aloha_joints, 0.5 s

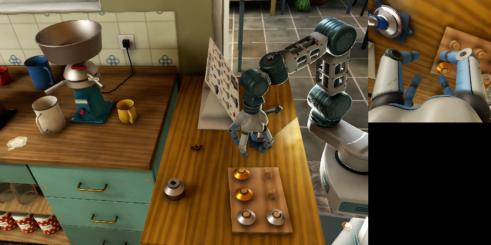R joints 44 -77 3 113 0 64 -38, 448 58 965, 0 0 -100, 32 95 0, 71, tips 0 -45 157, 45 0 157, 0 45 157, -45 0 157. Torso joints 547. Base. Camera 441 922 1769, 21 -75 -63, -97 -22 -7
[0.775, -1.346, 0.047, 1.975, -0.003, 1.124, -0.666, 0.44, 0.000, -0.045, 0.157, 0.045, 0.000, 0.157, 0.000, 0.045, 0.157, -0.045, 0.000, 0.157, 0.547, 0.000, 0.000, 0.000]

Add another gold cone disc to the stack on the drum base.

[0.685, -1.385, 0.245, 1.844, -0.003, 1.054, -0.516, 0.44, 0.000, -0.046, 0.157, 0.045, 0.000, 0.157, 0.000, 0.045, 0.157, -0.046, 0.000, 0.157, 0.547, 0.000, 0.000, 0.000]
